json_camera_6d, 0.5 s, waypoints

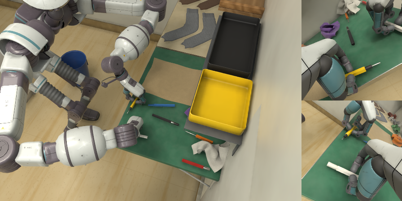R -77 167 1230, 2 57 82, 33 -78 53, 0, tips 24 43 133, 28 70 136, 9 55 82. L -79 6 1338, 1 57 82, -93 -29 21, 0, tips 24 -42 133, 27 -69 136, 9 -55 82. Base. Camera 1918, -1 -56 -83
{"right": {"position": [-0.077, 0.167, 1.230], "rotation": [-0.944, -0.263, 0.200, 0.330, -0.779, 0.533], "gripper": 0.000, "thumb": [0.024, 0.043, 0.133], "index": [0.028, 0.070, 0.136], "middle": [0.009, 0.055, 0.082]}, "left": {"position": [-0.079, 0.006, 1.338], "rotation": [-0.355, 0.772, -0.528, -0.935, -0.287, 0.209], "gripper": 0.000, "thumb": [0.024, -0.042, 0.133], "index": [0.027, -0.069, 0.136], "middle": [0.009, -0.055, 0.082]}, "base": [0.000, 0.000, 0.000]}

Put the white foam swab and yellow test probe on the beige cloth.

{"right": {"position": [-0.078, 0.151, 1.207], "rotation": [-0.944, -0.264, 0.198, 0.329, -0.784, 0.526], "gripper": 0.000, "thumb": [0.025, 0.047, 0.132], "index": [0.028, 0.066, 0.133], "middle": [0.009, 0.056, 0.081]}, "left": {"position": [-0.080, -0.010, 1.315], "rotation": [-0.355, 0.772, -0.527, -0.935, -0.286, 0.209], "gripper": 0.000, "thumb": [0.025, -0.046, 0.132], "index": [0.028, -0.065, 0.134], "middle": [0.009, -0.054, 0.082]}, "base": [0.000, 0.000, 0.001]}
